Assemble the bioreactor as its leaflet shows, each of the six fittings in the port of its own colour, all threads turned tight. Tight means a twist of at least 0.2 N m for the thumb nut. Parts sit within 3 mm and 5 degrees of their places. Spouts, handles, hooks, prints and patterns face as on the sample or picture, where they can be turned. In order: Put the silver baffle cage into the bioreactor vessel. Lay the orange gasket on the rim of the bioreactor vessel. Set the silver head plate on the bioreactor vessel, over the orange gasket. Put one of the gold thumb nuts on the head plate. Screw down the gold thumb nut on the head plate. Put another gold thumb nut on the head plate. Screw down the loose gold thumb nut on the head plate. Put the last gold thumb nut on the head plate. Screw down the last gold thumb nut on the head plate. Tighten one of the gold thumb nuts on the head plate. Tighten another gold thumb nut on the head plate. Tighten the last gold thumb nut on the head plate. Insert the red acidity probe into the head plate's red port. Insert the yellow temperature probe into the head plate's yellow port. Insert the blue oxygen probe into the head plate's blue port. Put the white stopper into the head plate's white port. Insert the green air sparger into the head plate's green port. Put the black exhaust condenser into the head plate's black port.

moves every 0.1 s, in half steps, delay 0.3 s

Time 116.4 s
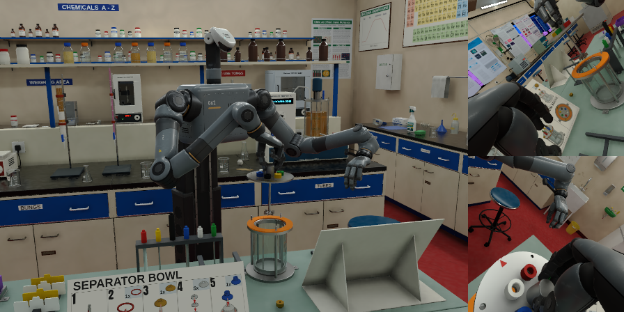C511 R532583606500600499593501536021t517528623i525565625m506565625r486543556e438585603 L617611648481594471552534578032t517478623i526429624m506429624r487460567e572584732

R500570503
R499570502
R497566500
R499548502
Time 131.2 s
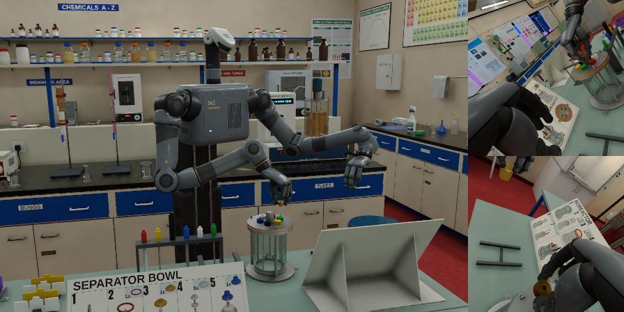C511 R543620619499600499591500458008t516529623i525564625m506544564r487542557e436599630 L617611648481594471552534578032t517478623i526429624m506429624r487460567e572584732

hold
R500498500
hold
hold
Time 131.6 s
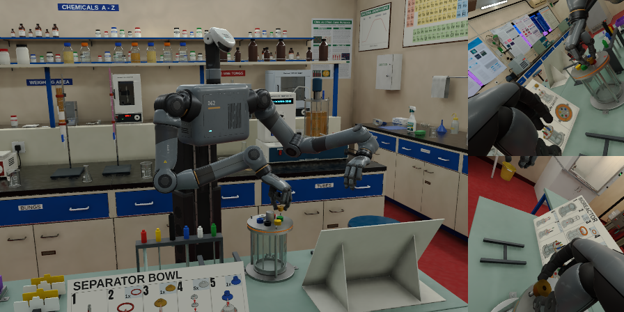C511 R543624620499600499591500458008t516529623i525564625m506544564r487542557e434599630 L617611648481594471552534578032t517478623i526429624m506429624r487460567e572584732

Rt504513497i499486495m500501499r500501499
R501498498
hold
hold
hold
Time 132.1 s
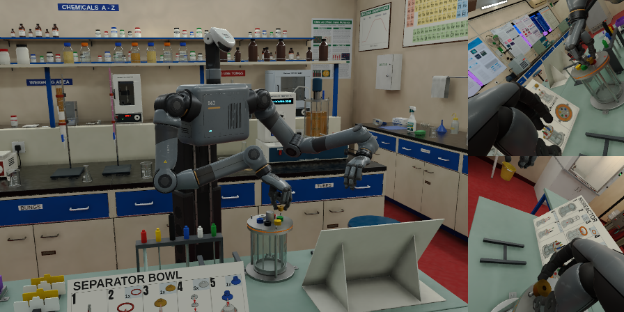C511 R543623619499600499591500458009t517529623i525564625m506545563r486543556e435599630 L617611648481594471552534578032t517478623i526429624m506429624r487460567e572584732

R499502502
R499506502
R500510503500500497500
R500512503
R499512502
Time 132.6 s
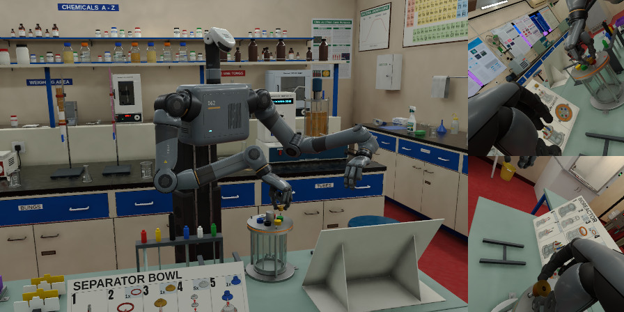C511 R543624620499600499591500458009t517528624i525564625m506545563r486543556e435599630 L617611648481594471552534578032t517478623i526429624m506429624r487460567e572584732

R500512500
R500510500
R500510500
R500508500
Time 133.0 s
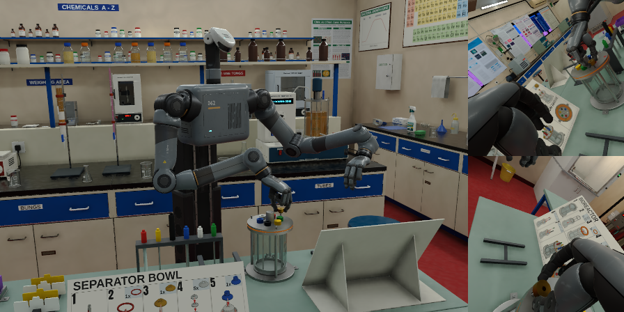C511 R543626620500600499591499458009t517528624i525564625m506545563r486543556e433599631 L617611648481594471552534578032t517478623i526429624m506429624r487460567e572584732

hold
hold
R498502499t502509498i499491498
Rt501502500i500498500
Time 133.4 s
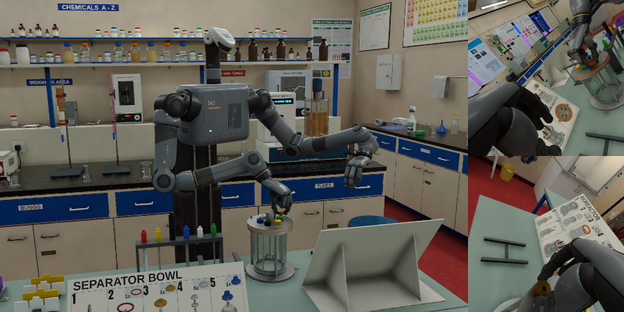C511 R543628620500600499591499458009t517528624i525564625m506545563r486543556e433599631 L617611648481594471552534578032t517478623i526429624m506429624r487460567e572584732

Rt500499500i500501500
R500502497t500498500
Rt500498500i500501500
Rt500498500i500502500
Rt500496500i500505500m500499503r500499502
Ri500504500m500500506r500499505
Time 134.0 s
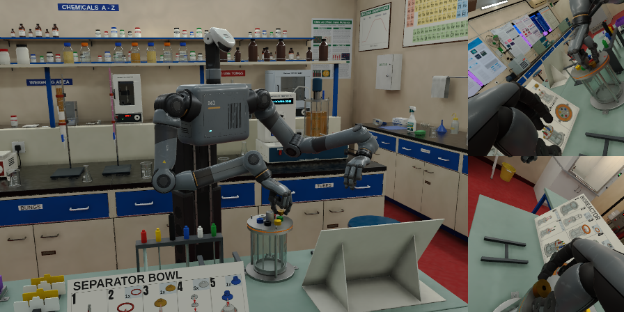C511 R543628619500600499591499458013t517526624i525566625m506545563r486543556e433599631 L617611648481594471552534578032t517478623i526429624m506429624r487460567e572584732

Rm500500506r500499505
Rm500500506r500499505
R496500502m500500505r500499505
R481500505m500499505r500499505
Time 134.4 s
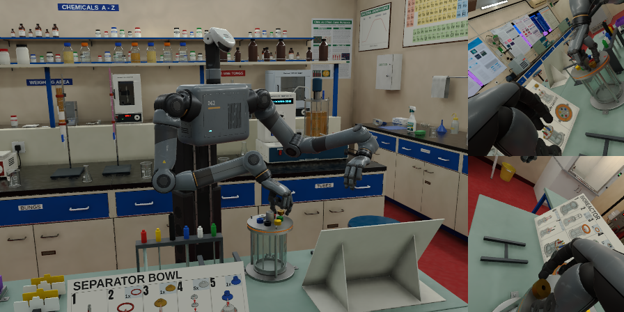C511 R543628619500600499591499458018t517522624i526570625m506545568r487542560e433599631 L617611648481594471552534578032t517478623i526429624m506429624r487460567e572584732

R468500505
R470498489
R484500469
R524502465i499489499
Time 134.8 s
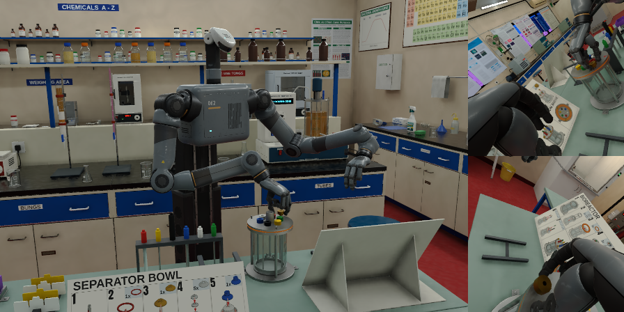C511 R540628620501600499591499458021t517522624i526576626m506544575r487541566e430599632 L617611648481594471552534578032t517478623i526429624m506429624r487460567e572584732

R562502478i499491498
R562498520i500498499
R537498556t497509499i500502500
R485498563t502508499e481506520
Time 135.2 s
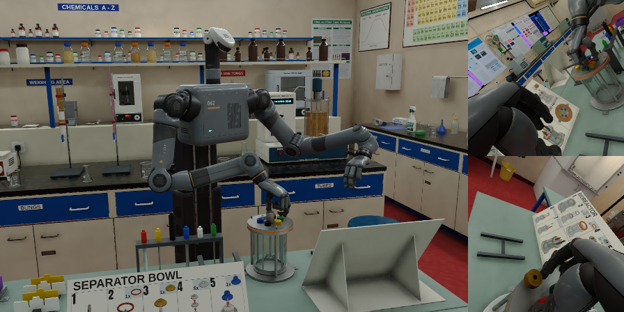C511 R544628615500600499591499458024t519515624i525569625m506543575r487541566e434599629 L616610648482594471552534578032t517478623i526429624m506429624r487460567e572584732

R442498535t505513499
R438500480t502504499
R468498438t501499500
R520502428
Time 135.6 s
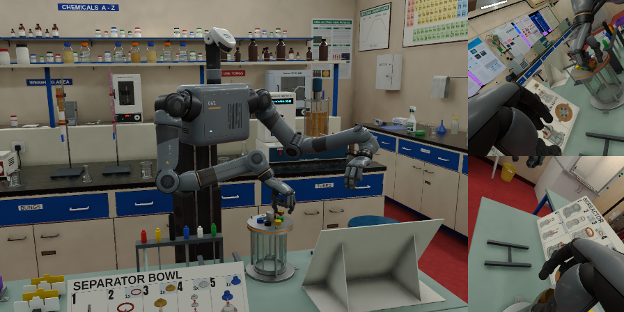C511 R544628624500600499591499458018t516522624i526570625m506543575r487541566e436600632 L618611648481594471552534578032t517478623i526429624m506429624r487460567e572584732

R557504459i499488499
R558498514i500496500 L499500494500502500500
R531496559t497502500i500499500
R483496568t502505500i500501500 L501500506
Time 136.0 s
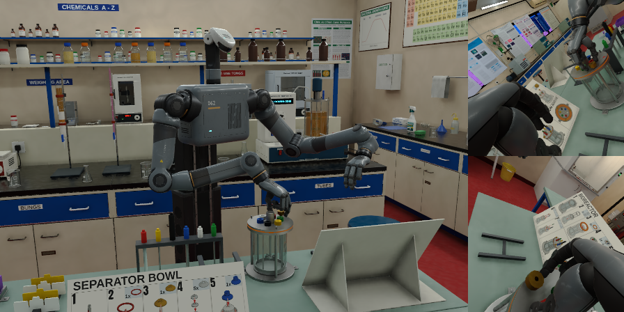C511 R544629615500600500591499459020t519520624i526571625m506543575r487541566e434599628 L617611648481594471552534578032t517478623i526429624m506429624r487460567e572584732

R446496541t507510500
R443500481t503504500 L501500506500498500500
R471500437t501500500
R518502427e522490464
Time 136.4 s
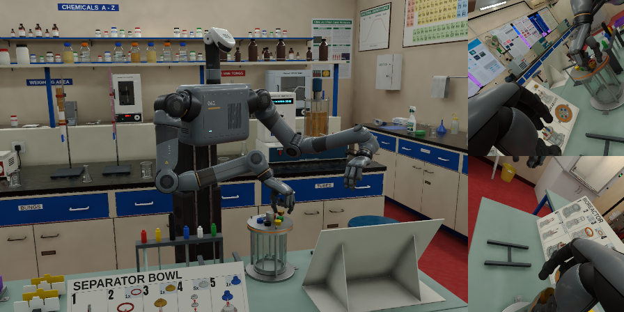C511 R542628625500600499591499458018t516522624i526570625m506543575r487541566e432600633 L617611648481594471553535578032t517478623i526429624m506429624r487460567e573584731

R556504458i499489499e560496471
R557500516i500496500 L497500495
R531498559i500499500 L500500500
R483496568t502505500i500501500 L502500504
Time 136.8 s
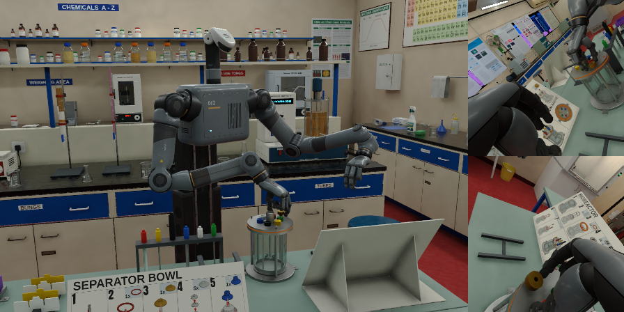C511 R544628615500600499591499459021t519519624i526571625m506543575r487541566e434598627 L617611648482594471552534578032t517478623i526429624m506429624r487460567e572584732

R446496541t507510500
R443500481t503504500 L501498506
R471502437t501500500 L498498499
R518504427
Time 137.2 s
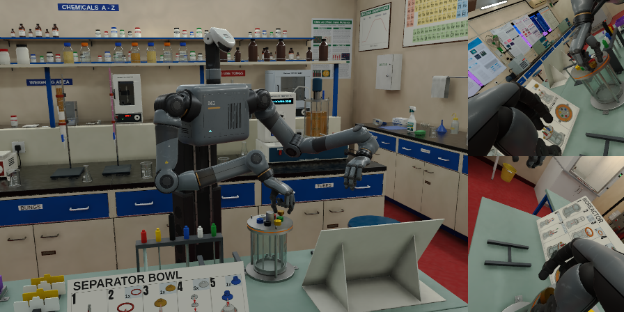C511 R542628625500600499591499458018t516522624i526570625m506543575r487541566e431599632 L617611648481594471552534578032t517478623i526429624m506429624r487460567e572584732

R556504458i499489499
R559498517i500496499 L498500496
R531498559t497503499i500499500e533506517
R483496568i500501500e482506522
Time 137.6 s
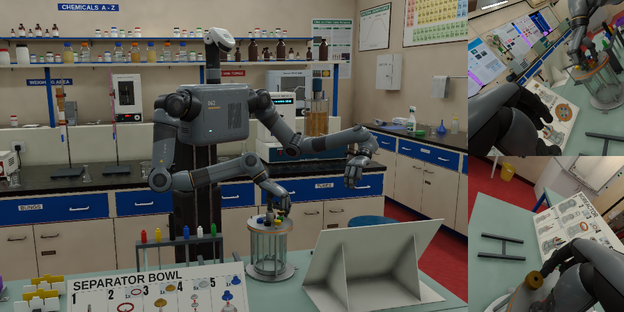C511 R544629615501600499591499459021t519519624i526571625m506543575r487541566e434598628 L617611648482594471552534578032t517478623i526429624m506429624r487460567e572584732

R446496541t507510499e444500518
R443500481t503504500e443492497 L500498503
R470500436t501501500
R518502427
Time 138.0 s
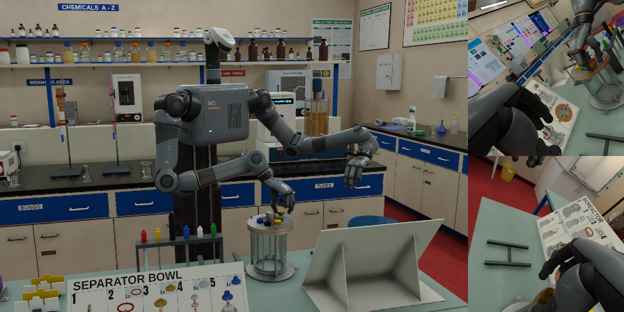C511 R542628625500600499591499458019t516522623i526570625m506543575r487541566e432599631 L617611648481594471552535578032t517478623i526429624m506429624r487460567e572584732

R557504459t500499500i499489499 L498502493
R559500517i500496500 L498500496
R530500561t497502500i500499500
R483498568t502505500 L502500504
